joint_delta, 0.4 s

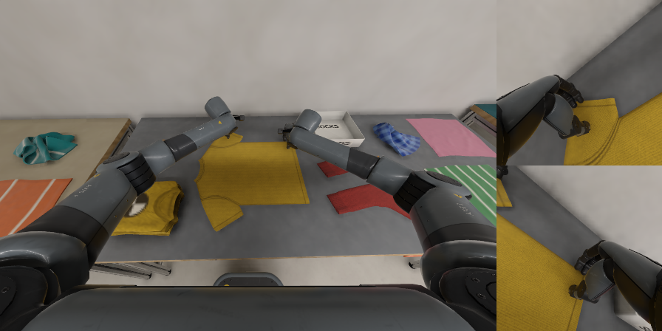R joints 48 47 -60 86 36 -56 55, 694 -187 826, -1 0 -100, 100 1 -1, 33, tips 17 22 123, 26 71 124, 6 71 125, -15 72 121. L joints 60 26 -61 61 36 -57 54, 757 96 837, 0 0 -100, -100 -2 0, 40, tips 17 -19 123, 26 -75 124, 6 -75 125, -15 -76 121. Torso joints 629. Base. Head 0 52. Camera 125 0 1377, 62 0 -79, 0 -100 0

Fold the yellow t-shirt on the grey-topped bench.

R495493497489493510501499t499500500i500500500m500500500r500500500 L496494497490495509502501t500500500i500501500m500500499r500500500 B500500500 E500500
